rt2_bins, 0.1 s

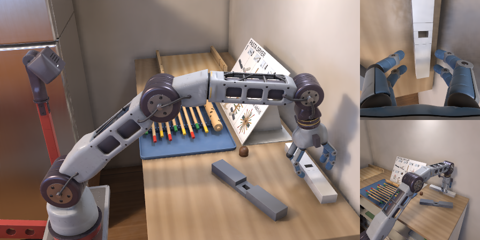R 1046 -129 70, 21 1 -98, 98 -1 21, 62, tips 18 -39 146, 18 39 146, -18 39 146, -18 -39 146. Camera 568 -958 722, 10 87 -48, 99 -13 -4

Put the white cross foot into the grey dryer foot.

0 129 128 126 128 128 128 136 128 128 128 128 128 128 128 128 128 128 128 128
